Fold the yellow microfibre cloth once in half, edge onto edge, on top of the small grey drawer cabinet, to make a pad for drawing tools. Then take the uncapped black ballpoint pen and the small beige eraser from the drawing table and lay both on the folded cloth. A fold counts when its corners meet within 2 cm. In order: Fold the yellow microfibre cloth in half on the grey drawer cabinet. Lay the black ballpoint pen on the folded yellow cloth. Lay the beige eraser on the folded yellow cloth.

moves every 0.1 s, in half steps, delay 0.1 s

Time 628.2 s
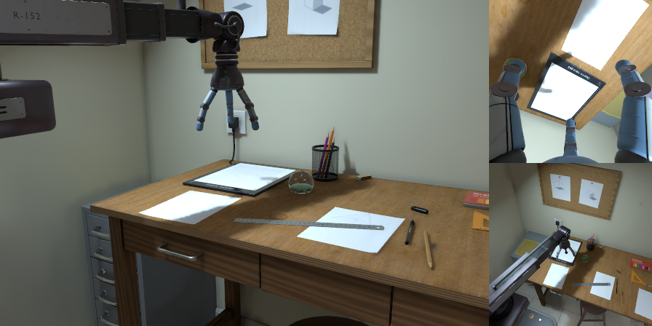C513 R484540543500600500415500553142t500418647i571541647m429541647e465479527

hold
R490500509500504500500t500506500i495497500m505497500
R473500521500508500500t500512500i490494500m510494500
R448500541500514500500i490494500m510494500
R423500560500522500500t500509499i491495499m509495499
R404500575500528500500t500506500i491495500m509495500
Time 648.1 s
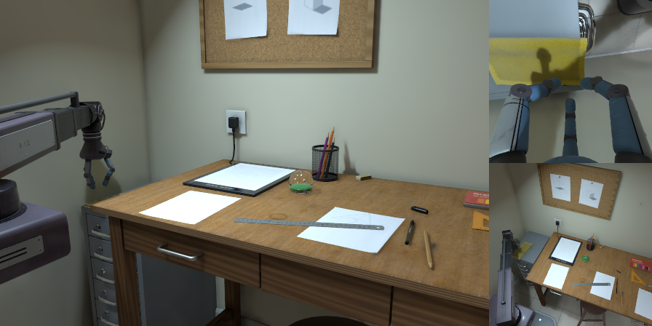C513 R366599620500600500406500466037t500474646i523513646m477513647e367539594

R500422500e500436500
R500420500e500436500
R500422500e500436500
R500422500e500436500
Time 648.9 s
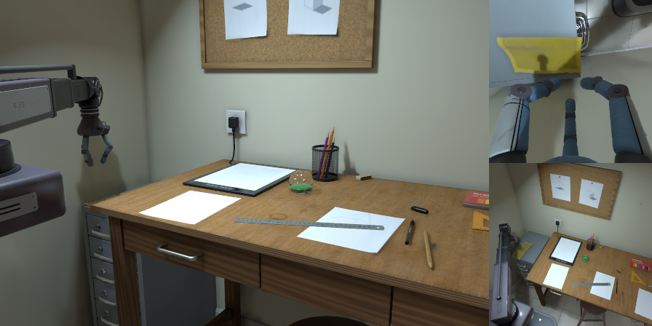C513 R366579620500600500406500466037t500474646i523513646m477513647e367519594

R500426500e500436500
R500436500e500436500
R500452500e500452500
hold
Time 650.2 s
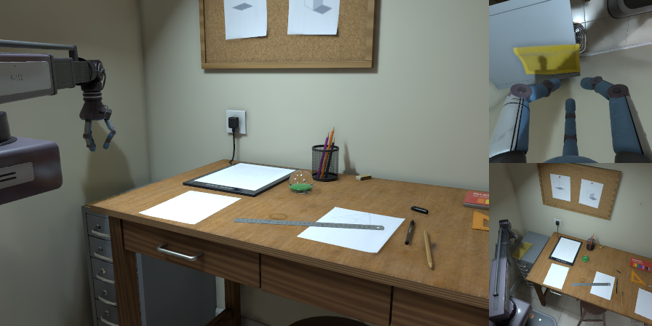C513 R372567615500600500404500472037t500474646i523513646m477513647e372506590

R543500472500516500500
hold
hold
hold
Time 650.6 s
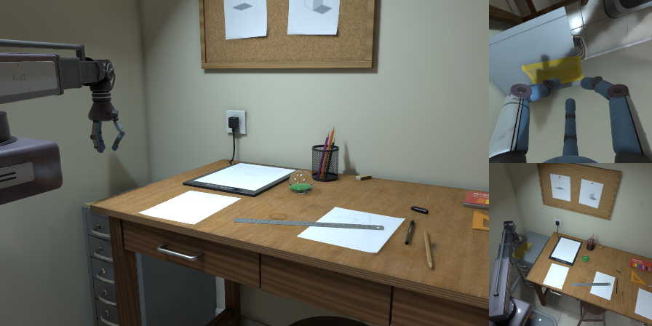C513 R380567610500600500402500482037t500474646i523513646m477513647e379506585

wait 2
Rt500492503i506504503m493504503
Rt500474506i522513505m478513505
Rt500456503i536521503m462522503
Rt500456498i540523498m459524497
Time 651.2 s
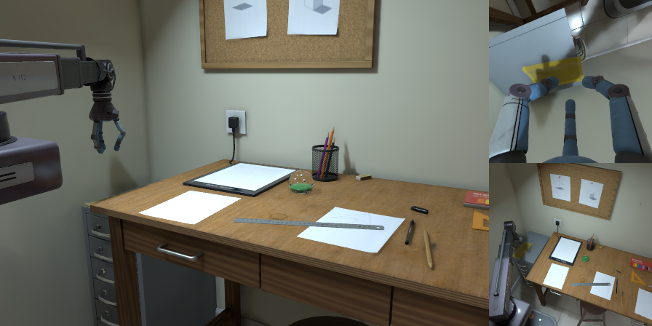C513 R380567610500600500402500483052t500466649i529517649m471517649e379506585

Rt500468495i530517495m470517495
hold
Rt500493498m494504498
hold
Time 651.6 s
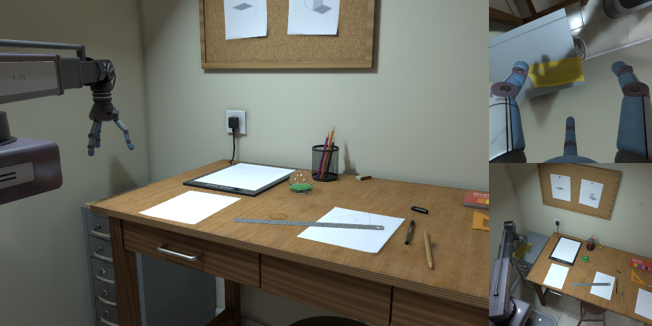C513 R380567610500600500402500483142t500421648i568539648m431540648e379506585

hold
R519500487t500505500i498499500m502499500
R541500472500504500500t500513500i493496500m507496500
R573500450500506500500i490494500m510494500
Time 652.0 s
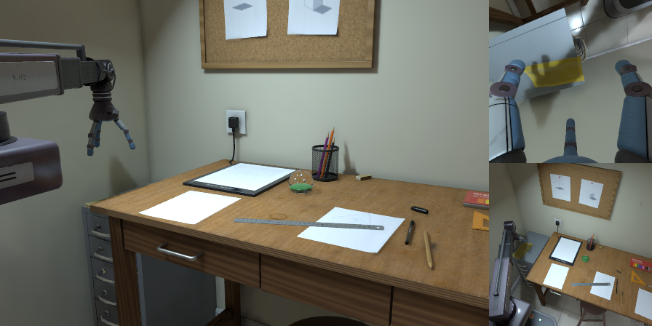C513 R381567609500600500402500483142t500421647i569540647m430540647e381506584

R599500435500508500500t500509499i491494499m509495499
R618500422500510500500t500506499i491495499m509495499
R626500417500512500500t500505500i490495500m509495500
R628500415500512500500t500505500i489494500m510494500
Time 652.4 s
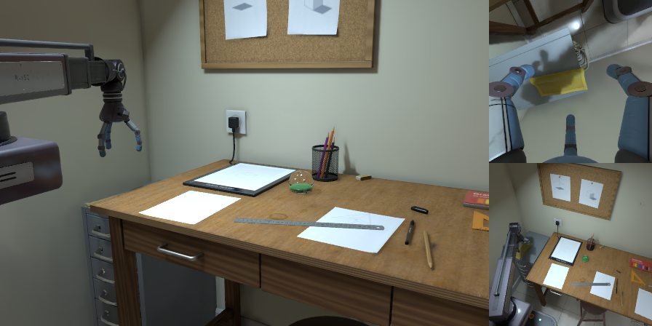C513 R393567601500600500401500486119t500433646i558533647m441534647e390506576

R628500415500512498500t500505500i489494500m510494500
R628500413500510498500t500507500i490494500m510494500
R628500413498510498500t500508500i490494500m510494500
R628500413498510500500t500508500i490494497m510494499
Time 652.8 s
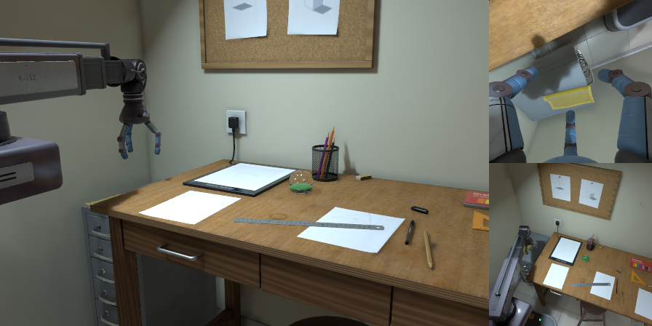C513 R412567589500600501400500492097t500439647i546527646m453528647e406506564

R628500415498512500500t500508500i490494493m510494495
R628500415500512500500t500508500i490494490m510494491
R630500415500512498500t500508500i489494489m511494487
R630500415500512498500t500511495i490494492m510494490
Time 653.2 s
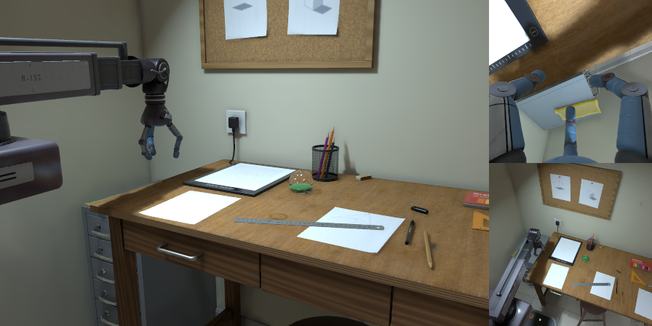C513 R432567576499600500400499498071t500449647i533519640m465520642e422506553

R630500415500510498500t500512491i491494495m510494494
R628500415500510498500t500512489i498498498m503498498
R628500413500510498500t500512490i496498499m504498499
R628500413500512498500t500510494i498499500m503498500
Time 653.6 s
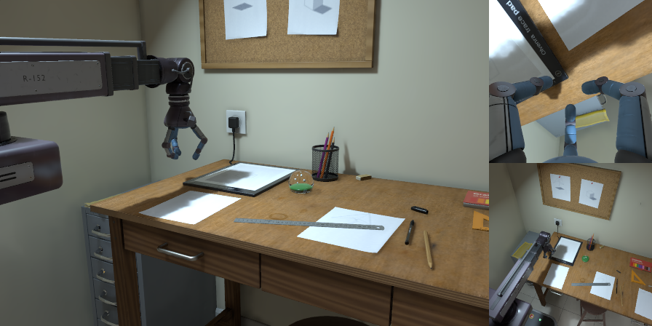C513 R451567563499600500400499504045t500463639i523513633m476514633e438506542

R628500413498512500500t500508497
R628500415498512500500t500506499
R628500415498512500500t500497501i494497497m505497497
R628500415500510498500t500493501i499500500m501500500
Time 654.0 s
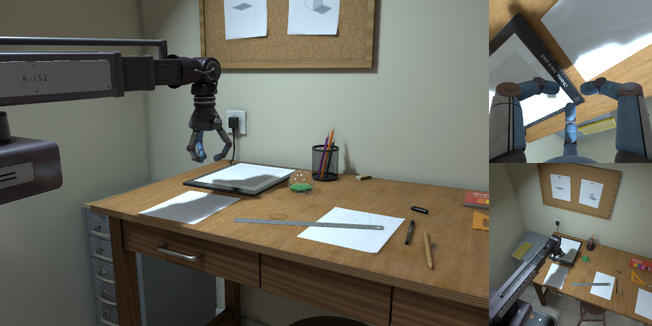C513 R470567550499600500400499510034t500474633i521512632m479512633e454506532

R630500415500510498500t500499500
R630500413500510498500t500505499m498501501
R630500415500512500500
R628500413500512500500
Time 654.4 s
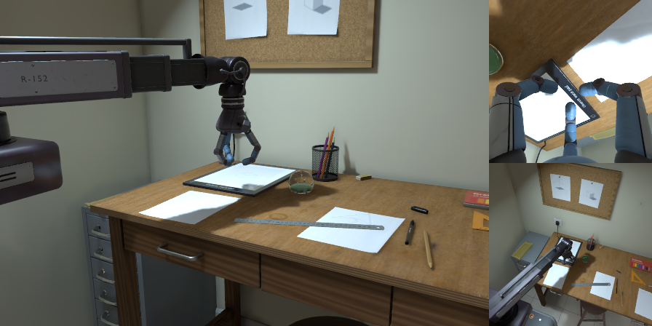C513 R490567537500600500401500515033t500472633i520512632m480512632e470506522

R628500415498512500500
R628500415498512498500
R628500415498512498500
R628500415500512498500
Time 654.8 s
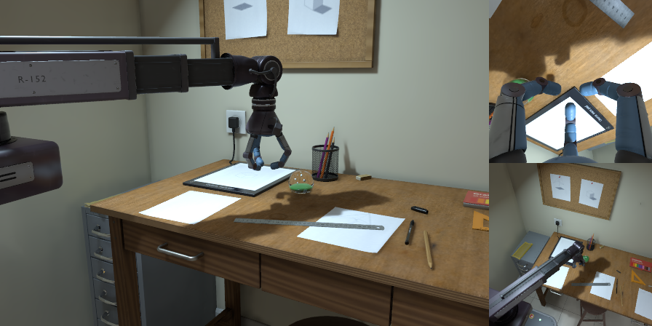C513 R509567525499600500402499521032t500476633i520512632m479512632e488506512

R628500415500510500500
R630500415500510500500
R630500415500510500500
R630500413500512498500
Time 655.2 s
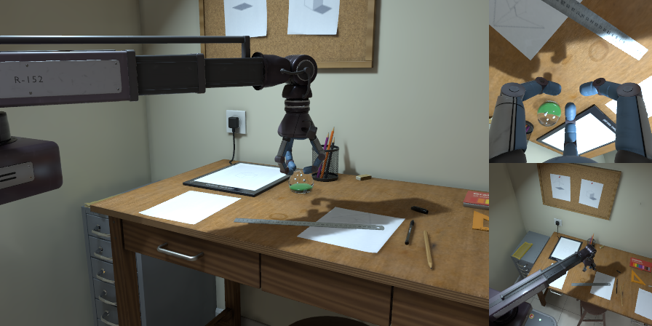C513 R528567512500600500404499527032t500476633i520512632m479512632e506506502

R628500413500512498500
R628500413498512498500
R628500415498510500500
R628500415498510500500
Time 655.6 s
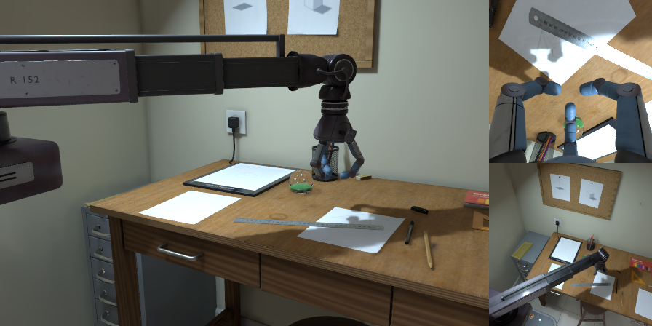C513 R548567499500600501405500533032t500476633i520512632m479512632e524506491

R630500415500512500500
R630500415500512500500
R626500417500512500500
R610500428500510500500
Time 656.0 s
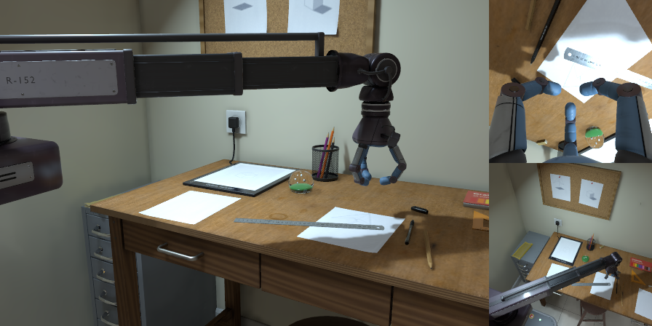C513 R567567486500600500407500538032t500476633i520512632m479512632e543506481

R587500441
R556500461
R529500480500502498500
R512500491
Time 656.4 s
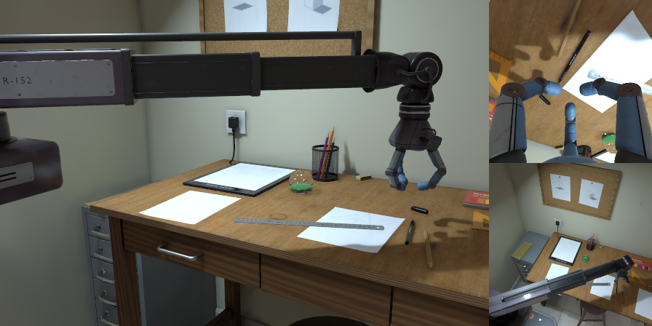C513 R582567476499600500409499542032t500476633i520512632m479512632e558506472

hold
hold
hold
R498500502
R494500504
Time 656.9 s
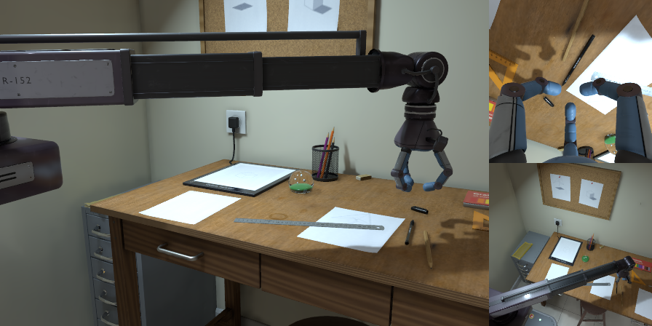C513 R584567475500600500409500542032t500476633i520512632m479512632e559506471

hold
hold
hold
hold
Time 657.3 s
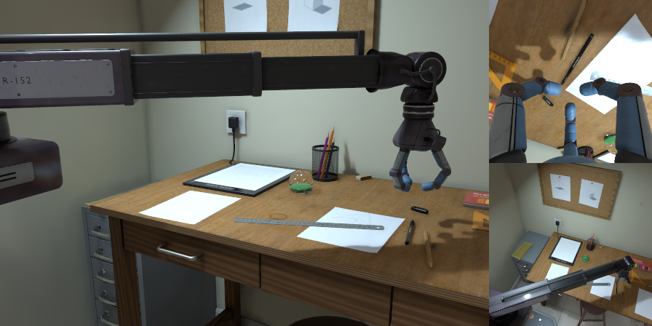C513 R583567476500600500409500542032t500476633i520512632m479512632e558506472

hold
R500508500e500508502
R500524500e500524502
R500544500e500542502
R500564500e500556502
R500574500e500562502
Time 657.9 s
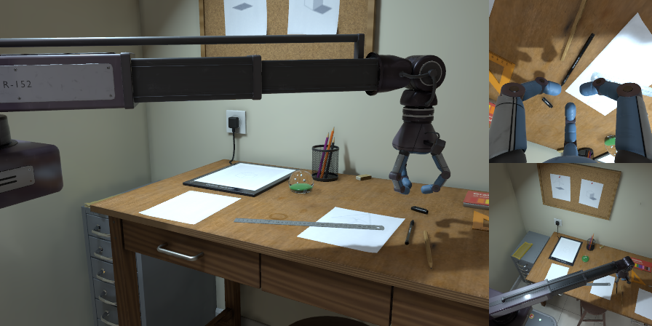C513 R583570476500600500409500542032t500476633i520512632m479512632e558508472

R500578500e500564502
R500578500e500564502
R500578500e500564502
R500574500e500564502
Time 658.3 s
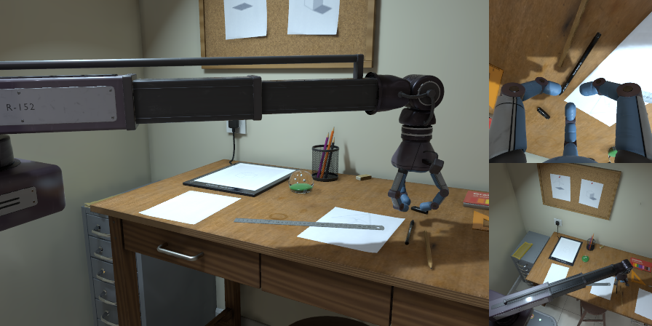C513 R583579476500600500409500542032t500476633i520512632m479512632e558518472

R500564500e500564502
R500546500e500546500
hold
hold
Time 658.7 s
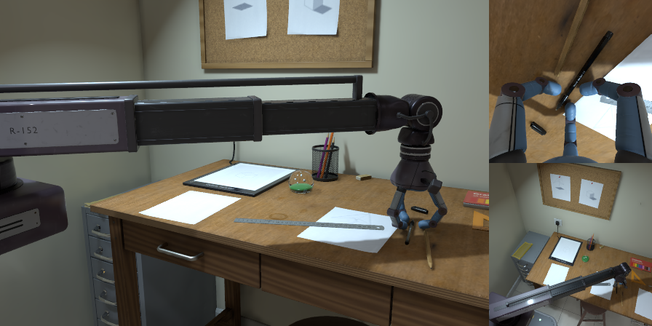C513 R583589476500600500409500542032t500476633i520512632m479512632e558527472

Ri501500501
Rm500501501
hold
Rt500499502i501500502m500501502
Rt500500502
Rt500504501i497498501m503499501
hold
Rm504498501
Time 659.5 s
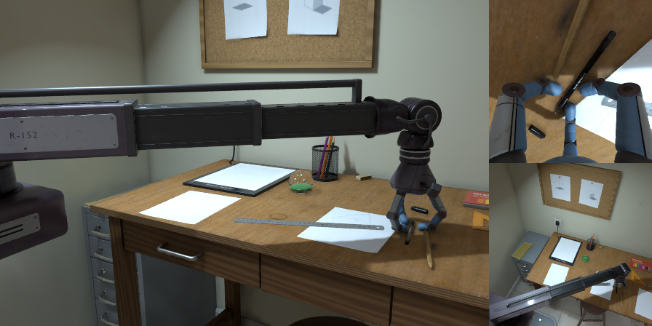C513 R583590476500600500409500542029t500478632i519511632m480511632e558529472

Rt500503501i497498501m503498501
Ri497498501m503498501
Rt500502501m503498501
Rt500503501i497498501m503498501
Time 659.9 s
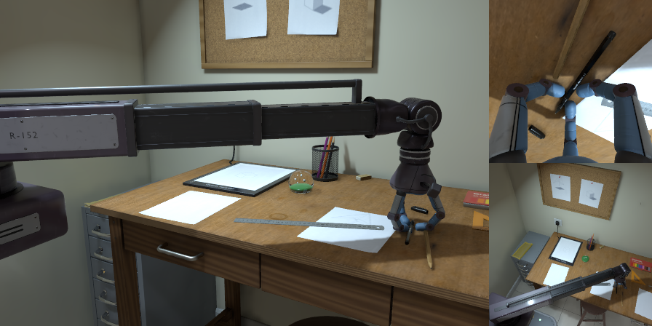C513 R583590476500600500409500542021t500482632i515509631m484509631e558529472

Ri497498501m503498501
Rt500503501i497498501m503498501
Rt500503501i497498501m503498501
Rt500503501i497498501m503498501
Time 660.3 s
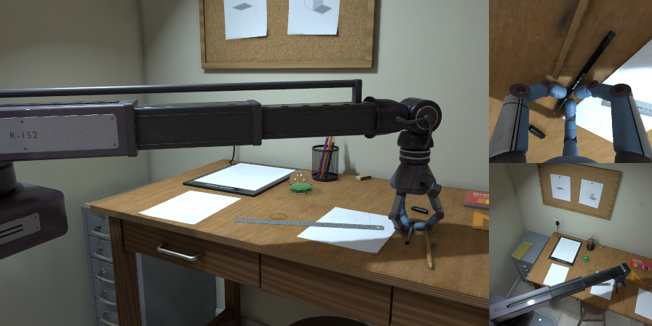C513 R583590476500600500409500542013t500485631i512507631m487507631e558529472

Rt500498501i497498501m503498501
Ri497498501m503498501
Ri497498501m503498501
Ri497498501m503498501
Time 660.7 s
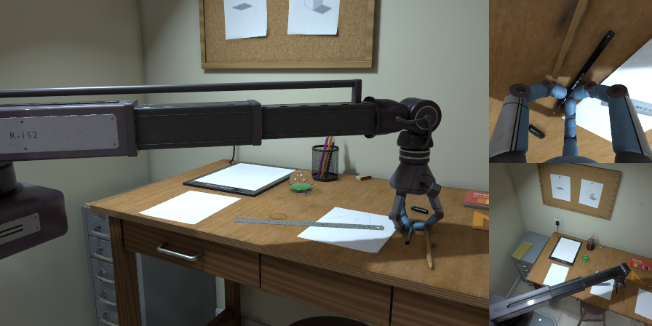C513 R583590476500600500409500542009t500485631i509505631m490505631e558529472

Ri497498501m503499501
Ri497498501m503498501
Ri497498501m504498501
Ri497498501
Ri500500501m500501500
Rt500503499i497499498m503499498
Rt500504499i496498497m504498497
Rm504498498
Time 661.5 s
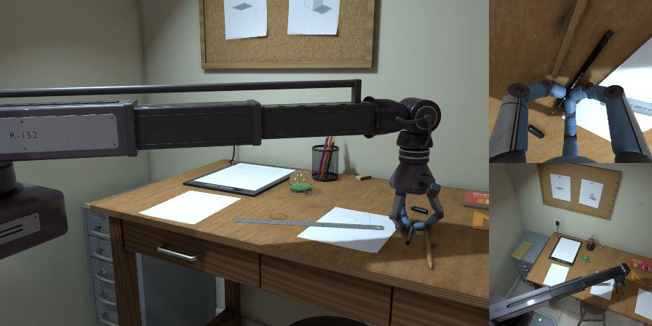C513 R583590476500600500409500542006t500484631i507504631m493504631e558529472

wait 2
R502500500
R502488500e502486500
R502472500e502470500
R502450500e502454500
R500430500m505498497e502442500
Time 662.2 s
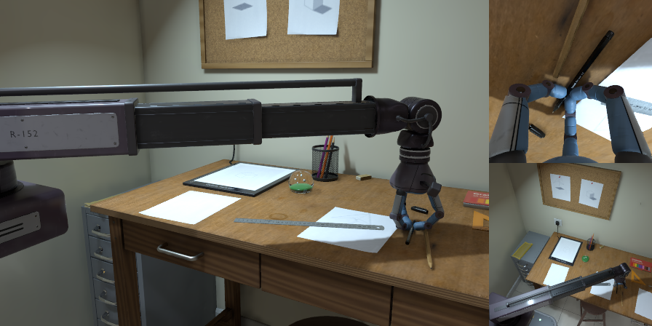C513 R583589476500600500409500542005t500485632i507504632m493504632e558527472

R500424500i495497497e502436500
R500422500e502436500
R500422500e502436502
R500422500t500503498e502436502
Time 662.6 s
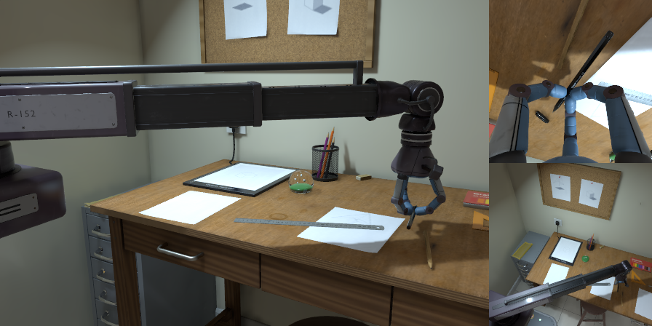C513 R583578476500600500409500542005t500485632i507504632m493504632e558516472

R500428500e502436502
R500440500e502440502
Rt500503499
hold
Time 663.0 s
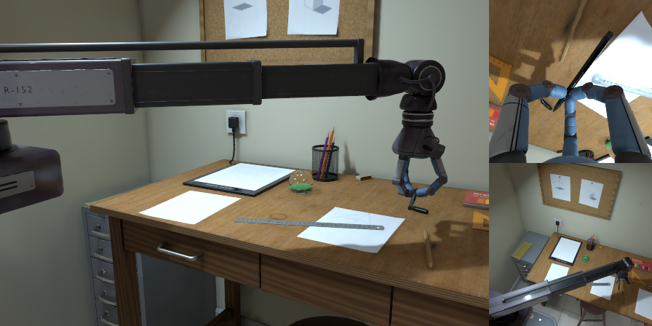C513 R583570476500600500409500542005t500485632i507504632m493504632e558508472

hold
Rm505497497
hold
hold
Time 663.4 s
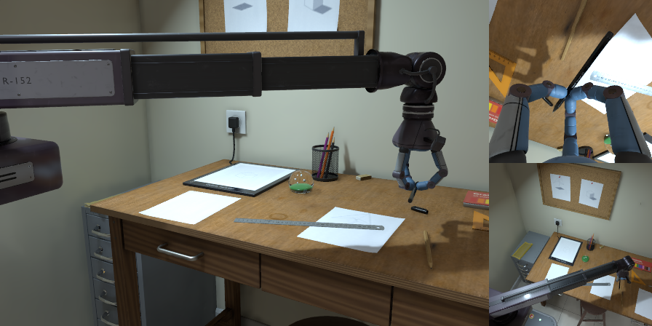C513 R583567476500600500409500542005t500485632i507504632m493504632e558506472

R483500515
R462498532500502500500
R431498558
R406498577500504500500
